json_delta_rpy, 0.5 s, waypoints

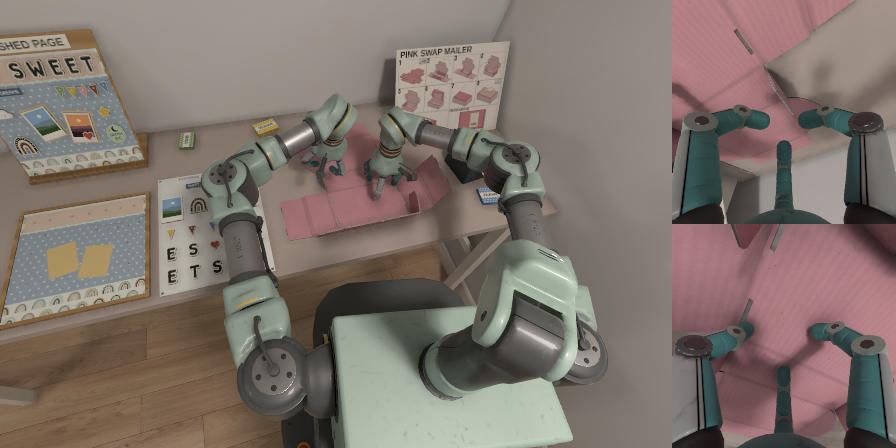R 594 -76 16, 0 0 -100, -17 98 0, 69, tips 0 -46 146, 37 21 145, -34 19 145. L 626 92 86, 27 4 -96, -18 98 -1, 35, tips 0 26 132, 22 -13 132, -22 -13 132. Base. Camera -26 175 822, 52 -11 -85, -10 -99 7

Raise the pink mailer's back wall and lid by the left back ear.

{"right": {"position": {"x": -1.2, "y": -1.5, "z": -12.7}, "rotation": {"roll": -0.2, "pitch": 0.2, "yaw": 0.1}, "grip": 0.51, "thumb": {"thumb_x": 0.0, "thumb_y": 2.0, "thumb_z": 1.0}, "index": {"index_x": 1.0, "index_y": 1.2, "index_z": 1.9}, "middle": {"middle_x": -4.0, "middle_y": 2.2, "middle_z": 1.9}}, "left": {"position": {"x": 1.3, "y": 1.1, "z": -4.0}, "rotation": {"roll": 0.3, "pitch": -0.1, "yaw": 0.1}, "grip": 0.26, "thumb": {"thumb_x": 0.0, "thumb_y": 0.3, "thumb_z": 0.2}, "index": {"index_x": 0.7, "index_y": -0.3, "index_z": 0.3}, "middle": {"middle_x": -0.6, "middle_y": -0.2, "middle_z": 0.3}}, "base": {"forward": 0.0, "left": -0.1, "turn_left": 0.0}}
